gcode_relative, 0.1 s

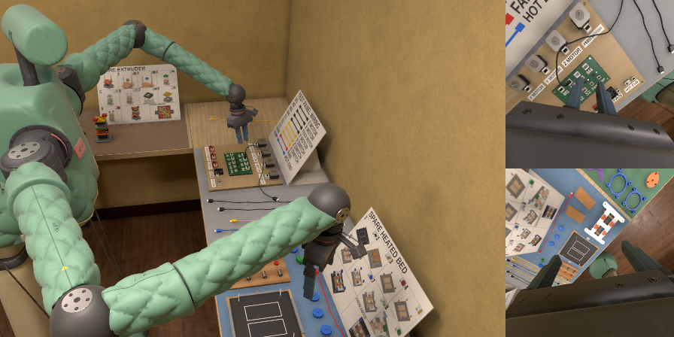R 729 -595 434, 0 0 -100, -65 -76 0, 110. L 740 466 171, 13 -18 -98, -83 -56 -1, 25. Base. Camera 423 -1307 1246, 17 81 -56, 98 -19 2

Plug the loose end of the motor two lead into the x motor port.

T2 G91 G1 X2.4 Y-8.5 Z0.8 A2.8 B1.2 C-7.8 S24.7
